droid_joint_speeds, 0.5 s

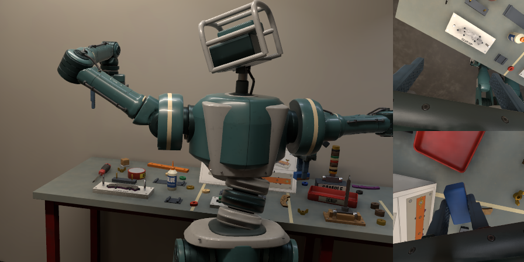R joints 105 81 -116 125 -94 80 -56, 342 -341 906, 1 0 -100, -98 -18 -1, 29. L joints -3 119 17 99 121 -97 16, 367 431 1155, 0 0 -100, 0 -100 0, 110. Torso joints 383. Base. Camera -1126 252 1388, 97 -10 -21, -9 -99 5

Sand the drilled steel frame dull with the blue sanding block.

[0.00, 0.00, 0.00, 0.01, 0.00, 0.00, 0.00, 0.82, 0.01, 0.00, 0.00, 0.00, 0.00, 0.00, 0.00, 0.00, 0.000, 0.022, 0.121, -0.081]
